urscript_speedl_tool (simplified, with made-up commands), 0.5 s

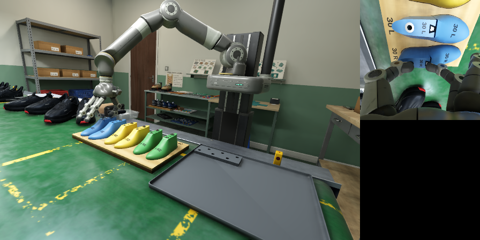R -369 232 851, -2 100 -4, -53 -4 -85, 26, tips 0 -26 157, 30 121 160, 0 23 160, -30 121 160. Base. Camera 317, 2 26 97, 100 -7 0

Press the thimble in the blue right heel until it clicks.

speedl(in_tool([0.000, 0.008, 0.031, 0.00, 0.00, 0.00]), a=5)
rq_move(210)
set_thumb([0.000, 0.001, 0.002])
set_index([0.000, 0.002, -0.002])
set_middle([0.000, 0.000, 0.000])
set_ring([0.000, 0.002, -0.002])
set_base([0.000, 0.000, 0.000])
